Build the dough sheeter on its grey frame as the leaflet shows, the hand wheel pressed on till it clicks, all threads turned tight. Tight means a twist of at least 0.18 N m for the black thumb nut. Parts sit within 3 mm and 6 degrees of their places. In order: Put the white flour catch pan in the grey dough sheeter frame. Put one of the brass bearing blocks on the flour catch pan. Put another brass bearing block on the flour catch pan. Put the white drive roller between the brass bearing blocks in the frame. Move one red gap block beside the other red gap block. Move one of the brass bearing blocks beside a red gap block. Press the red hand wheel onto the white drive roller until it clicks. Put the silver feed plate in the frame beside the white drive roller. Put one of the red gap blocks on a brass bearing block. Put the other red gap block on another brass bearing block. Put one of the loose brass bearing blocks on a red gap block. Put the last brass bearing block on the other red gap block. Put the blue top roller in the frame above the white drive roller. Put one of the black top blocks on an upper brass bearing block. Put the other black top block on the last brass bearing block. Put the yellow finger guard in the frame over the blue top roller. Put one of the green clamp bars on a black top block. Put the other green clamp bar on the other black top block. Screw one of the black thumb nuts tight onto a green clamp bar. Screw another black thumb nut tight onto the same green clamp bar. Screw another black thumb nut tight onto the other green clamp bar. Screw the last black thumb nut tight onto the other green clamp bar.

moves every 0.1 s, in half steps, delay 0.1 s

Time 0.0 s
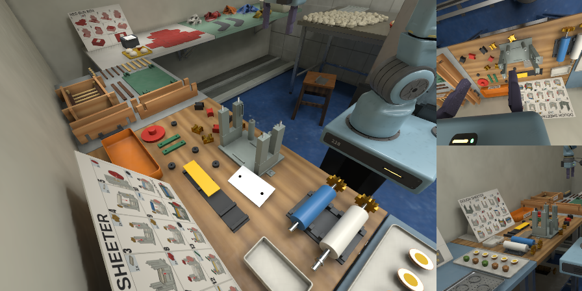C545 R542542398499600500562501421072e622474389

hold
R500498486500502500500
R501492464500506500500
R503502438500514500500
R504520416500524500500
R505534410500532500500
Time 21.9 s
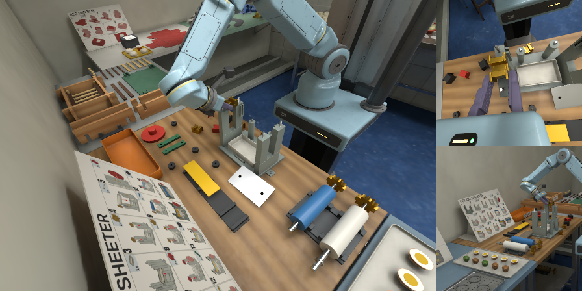C545 R502591383561564547562500421027e519512407

R500548500
R500552500
R500554500e476534497
R500556502e476536499
R500552502
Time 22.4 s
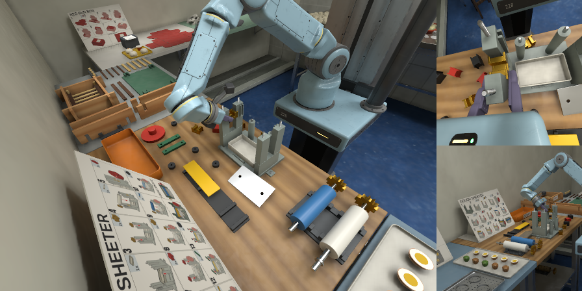C545 R502604383561563548562500421027e514519406

R500548500
R500538500
R500526500
R500512500
hold
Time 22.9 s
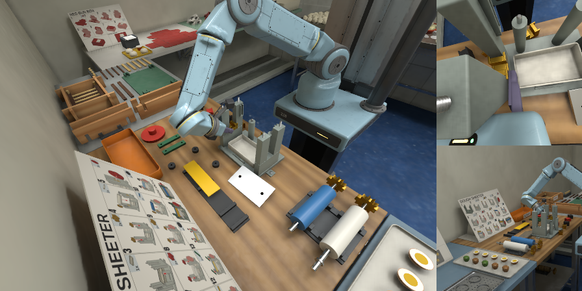C545 R502616383561564547562500421027e510526404

hold
R500500500500500500510
hold
hold
hold
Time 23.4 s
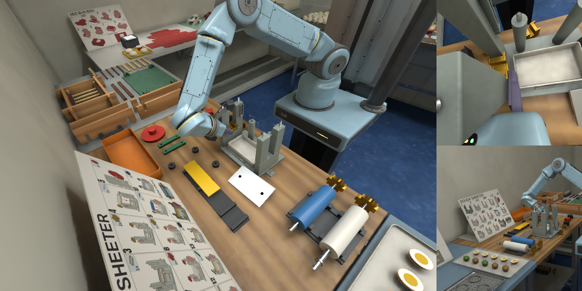C545 R502616383561564547562500421038e510526404

R496496497
R493490491
R484480484
R471468474
R457460474500502500500
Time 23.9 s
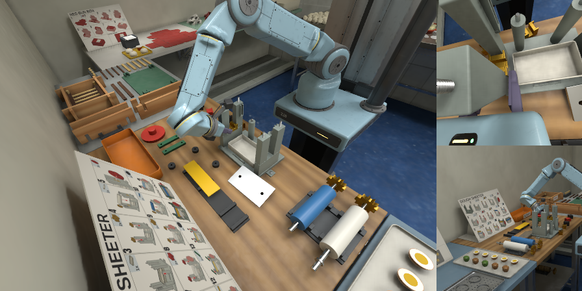C545 R500613381561564548562500421038e510526403

R448458484500506498500
R443468506500520498500
R433488533500540500500
R432508551500554500504
R435518557500560500500e459540573
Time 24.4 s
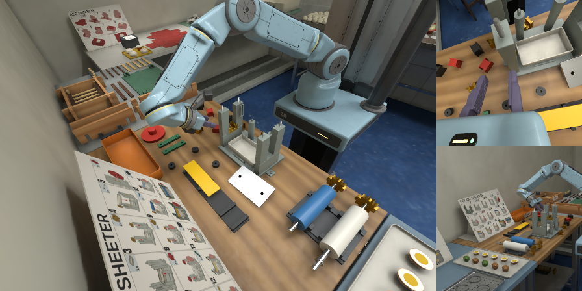C545 R486605381568563537548500412038e507530404

R439526556500564500500
R439532556500564500500
R442536554500564500500
R444538554500564500500
R443544556500562500500
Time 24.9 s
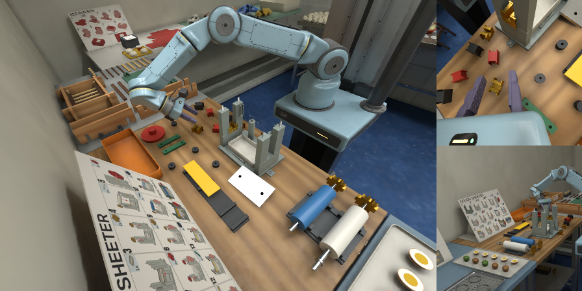C545 R469612396577563493491500400042e498541423

R448550553500556500500
R461554545500542500500
R479552531500522502500
R492538515500510502500
R499516504
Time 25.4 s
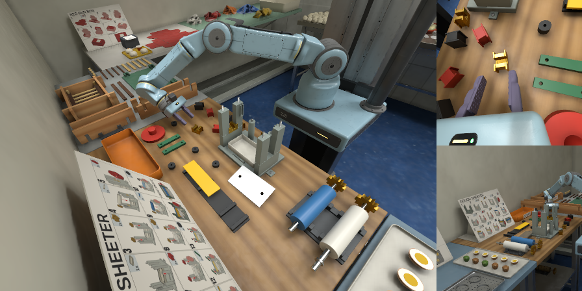C545 R457626409567563461449500414042e494553437

hold
R500500500
hold
hold
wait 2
R509506495
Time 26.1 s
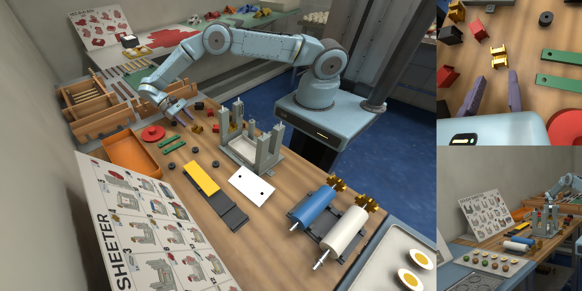C545 R457628410566563460448500414042e494554438

R517514492
R522518489
R520518489
R517514492
R513512496
